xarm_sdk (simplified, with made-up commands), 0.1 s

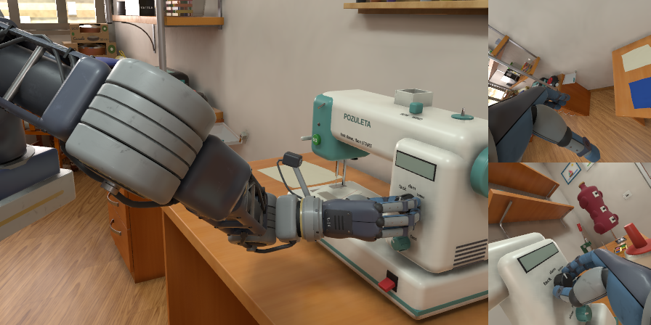R 392 -702 925, 67 -74 0, -73 -66 19, 21, tips 13 22 104, 18 56 106, 3 55 105, -11 49 102. L 630 -64 1251, 0 0 -100, -100 0 0, 81, tips 13 10 103, 18 -89 104, 3 -89 105, -11 -90 102. Camera -261 -678 1185, 90 30 -31, 31 -95 0
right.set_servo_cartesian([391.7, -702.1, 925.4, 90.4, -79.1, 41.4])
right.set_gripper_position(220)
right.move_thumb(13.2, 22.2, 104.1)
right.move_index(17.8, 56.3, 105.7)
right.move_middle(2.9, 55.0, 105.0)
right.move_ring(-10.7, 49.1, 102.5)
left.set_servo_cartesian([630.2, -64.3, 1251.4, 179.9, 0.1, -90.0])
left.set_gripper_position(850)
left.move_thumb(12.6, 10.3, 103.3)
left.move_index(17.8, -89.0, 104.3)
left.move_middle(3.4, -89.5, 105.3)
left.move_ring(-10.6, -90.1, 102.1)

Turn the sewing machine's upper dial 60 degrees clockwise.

right.set_servo_cartesian([392.5, -702.7, 925.4, 93.2, -87.8, 38.6])
right.set_gripper_position(59)
right.move_thumb(14.3, 37.2, 100.1)
right.move_index(16.8, 44.3, 101.7)
right.move_middle(3.9, 49.0, 103.0)
right.move_ring(-10.7, 49.8, 102.4)
left.set_servo_cartesian([630.3, -64.4, 1251.2, 179.9, 0.0, -90.0])
